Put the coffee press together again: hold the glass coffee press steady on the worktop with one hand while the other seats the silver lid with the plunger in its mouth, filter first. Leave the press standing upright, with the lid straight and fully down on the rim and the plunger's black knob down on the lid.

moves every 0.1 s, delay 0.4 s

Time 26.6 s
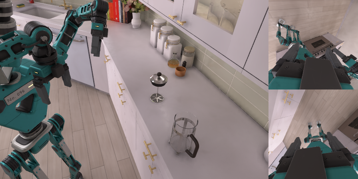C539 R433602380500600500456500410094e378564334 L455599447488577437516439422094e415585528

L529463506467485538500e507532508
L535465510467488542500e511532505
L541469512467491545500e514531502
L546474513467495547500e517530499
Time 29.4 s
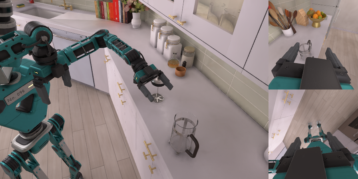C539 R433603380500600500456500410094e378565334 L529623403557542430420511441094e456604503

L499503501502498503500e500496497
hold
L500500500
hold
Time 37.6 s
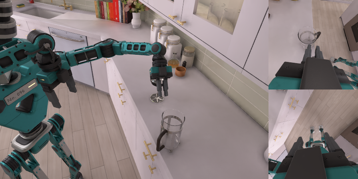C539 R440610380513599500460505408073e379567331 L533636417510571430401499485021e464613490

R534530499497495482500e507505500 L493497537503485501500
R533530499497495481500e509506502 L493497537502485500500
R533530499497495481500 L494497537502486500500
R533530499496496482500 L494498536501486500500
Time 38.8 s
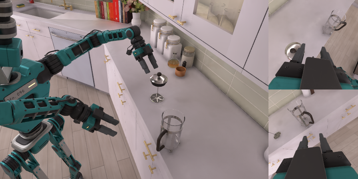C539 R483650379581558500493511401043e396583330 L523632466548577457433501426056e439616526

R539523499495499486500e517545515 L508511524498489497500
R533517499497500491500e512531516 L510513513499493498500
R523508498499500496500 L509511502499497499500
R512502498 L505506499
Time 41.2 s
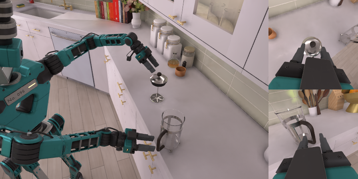C539 R523673378598521500500500400043e415627342 L532645485565571472461500408056e432623532

hold
hold
R499499500500500500460 L499499500500500500460
R500499500500500500460 L500500500500500500460
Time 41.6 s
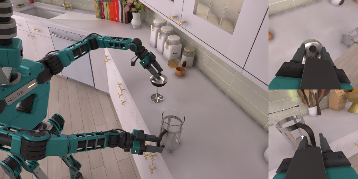C539 R531674378598521500500500400043e416633349 L537651483565571472461500408056e435621530

R500500500500500500460 L500500500500500500460
L500500500500500500460
L500500499500500500460
L500500500500500500465
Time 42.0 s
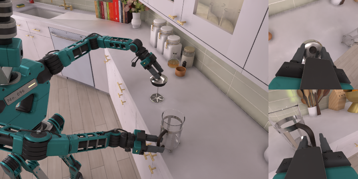C539 R531675378598521500500500400041e417634349 L538652482565571472461500408056e436621529

L500500500
hold
hold
hold
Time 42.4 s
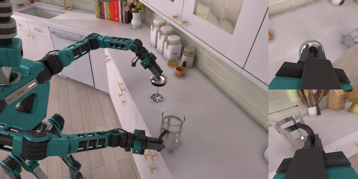C539 R531674378598521500500500400015e417634349 L538651482565571472461500408026e436621529

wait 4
L500492499
L500483497
L501472490
L502466483500501500500
L502462476e514483487
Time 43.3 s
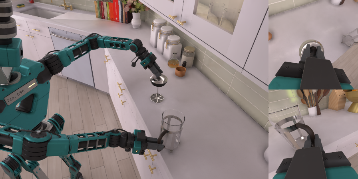C539 R531675378598521500500501400015e417634349 L538651482565571472461500408024e436621529

L502461471500501500500
L503460468500502499500
L503461468
L503460468500502500500
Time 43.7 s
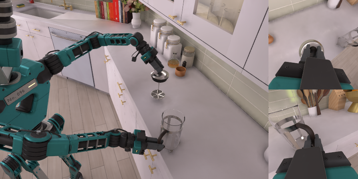C539 R531675378598521500500501400015e417634349 L538639477564571472460500408024e439619527

L502461467500502500500e515475474
L502464464500502499500
L503467462500502499500
L504473458500502500500
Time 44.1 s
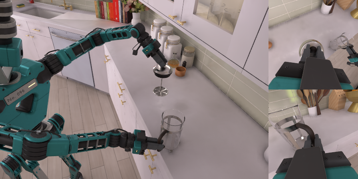C539 R532675378598521500500501400015e416634349 L539621463564571470458500409024e446610519

L504477455500502500500
L504484452500502499500
L504489451499502499500e510485462
L504494450499503500500
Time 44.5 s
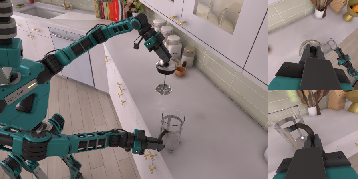C539 R531675378598521500500501400015e417634349 L541606447563571468455500411024e452600507

L503497450500503500500
L504500450500503499500
L504499452
L503500459500502499500
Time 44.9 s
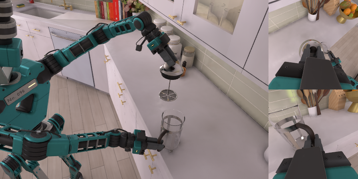C539 R532675378598521500500501400015e417634349 L543600426562571466452500412024e458593490

L502499468
R500500501 L502500479500501500500
L501499487
hold
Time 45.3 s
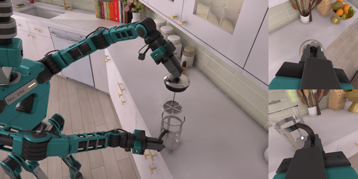C539 R532675378598521500500501400015e416634349 L544600404561571464448500414024e461591471

L500500499
hold
hold
hold
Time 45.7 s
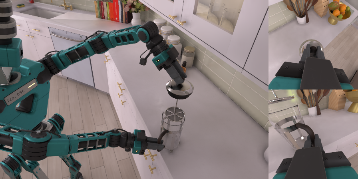C539 R532675378598521500500501400015e417634349 L545599395560571463447500415024e460591459

hold
hold
L500499501
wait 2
L500500501
hold
L499502501
L498507501
L498510501e501501510
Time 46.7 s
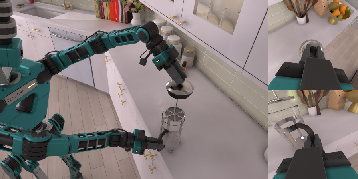C539 R531674378598521500500500400015e417634349 L545599396560571463447500415024e460591459

L498510501e502500508
L499508500e501502506
L500508500e502503505
L500506500
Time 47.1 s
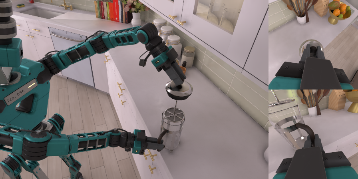C539 R531674378598521500499500400015e417634349 L545602396560571463447500415024e461591461

hold
hold
hold
L500507500
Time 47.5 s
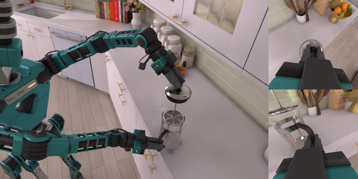C539 R532674378598521500500501400015e417634349 L544605396560571463447500415024e461592464

L500514500
L500519501
L500520500
L500522500
L500521500
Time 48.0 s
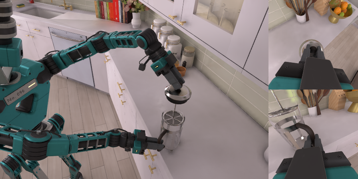C539 R531674378598521500499501400015e417634349 L544607396560571463447500415024e462593465

R500500500 L499525500
L500534500e503509505
R501500500499499500500 L501541499e503510503
L501543499
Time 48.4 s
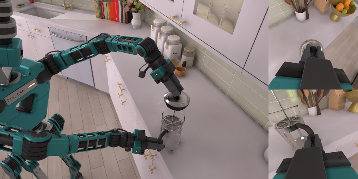C539 R531675378598521500500501400015e417634349 L545615396561570462447500415024e463597469

L501544499503501505500
L502534498
L500511500
hold
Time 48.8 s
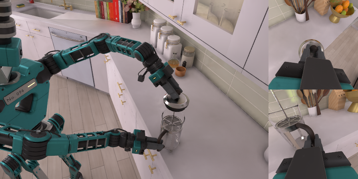C539 R531675378598521500499501400014e417635350 L544619396563567461448500415025e464598473

hold
R500500500500500500500 L500500500500500500540
L500500500500500500540
L500500500500500500540
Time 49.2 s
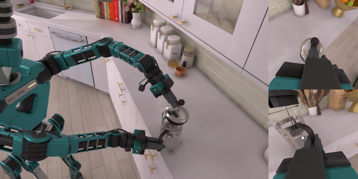C539 R531675378598521500500501400014e416634349 L544633396560571462447500415000e465603473

L500500500500500500540
L500500500500500500540
L500500500500500500534
hold
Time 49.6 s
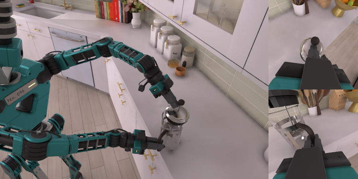C539 R531675378598521500500501400014e416634349 L544633396560571462447500415004e465603474

hold
hold
hold
hold
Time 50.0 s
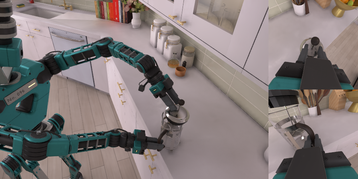C539 R531675378598521500500501400014e416634349 L544633396560571462447500415040e465603474

L502497499
L505493498
L507490496
L507489495
L508489496
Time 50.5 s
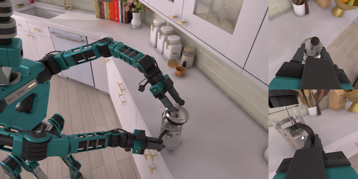C539 R531675378598521500500501400014e416634349 L544633396560571462447500415056e465603473

L507490496
L505493497
hold
hold
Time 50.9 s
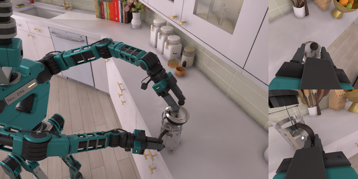C539 R531675378598521500500501400014e416634349 L547628394560571462447500415056e465602469

hold
hold
L500499499
L500499498500500500460
L500500498500500500460
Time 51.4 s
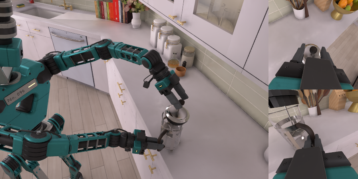C539 R531675378598521500500501400014e416634349 L549626393560571462447500415056e465602465

L500500500500500500460
L500500500500500500460
L500500500500500500462
hold
hold
